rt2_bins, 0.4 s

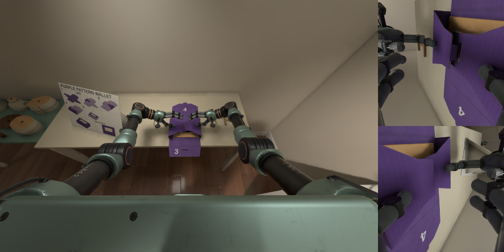R 587 -34 105, -2 88 -47, 0 47 88, 75, tips 0 -46 145, 12 45 147, -12 45 147. L 584 78 108, 2 -88 -47, -1 47 -88, 96, tips 0 57 145, 12 -56 147, -12 -56 147. Base. Head 0 57. Camera 125 0 765, 54 0 -84, 0 -100 0

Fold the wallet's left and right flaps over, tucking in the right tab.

0 127 128 124 128 128 128 101 128 127 129 128 128 128 128 128 128 128 128 128 128 128 128 58 128 128 128 128 128 128 128 128 128 128 128 128 128 128
